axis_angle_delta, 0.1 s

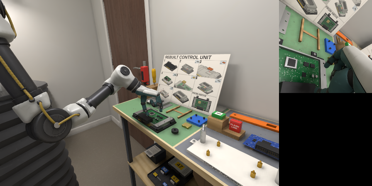R 421 -415 68, -6 -22 -97, 69 -71 12, 31, tips 15 14 125, 15 78 126, 6 43 74, -10 40 66, -22 39 59. Base. Camera -78 -693 356, 78 54 -32, 55 -83 -9

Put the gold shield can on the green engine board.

position: 0.5 -2.0 0.0; rotation: 0.18 -0.48 -0.86 10.5; gripper: 2.9; thumb: 0.0 0.1 0.0; index: 0.0 -0.2 0.0; middle: 0.0 0.0 0.0; ring: 0.0 0.0 0.0; little: 0.0 0.0 0.0
base: 0.0 0.0 0.0
